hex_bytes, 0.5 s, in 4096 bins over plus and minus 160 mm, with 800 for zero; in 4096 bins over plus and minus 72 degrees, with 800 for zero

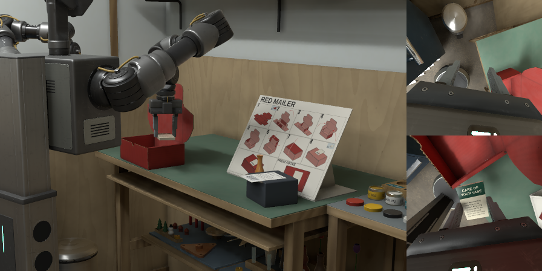R -133 394 2086, -2 100 -1, 97 2 26, 54. L -481 326 2377, 16 97 20, 98 -18 8, 64. Base. Camera 530, 0 19 98, 100 0 0

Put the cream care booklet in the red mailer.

D3E8418E97E97EE6399938008008008008008006AD800800800
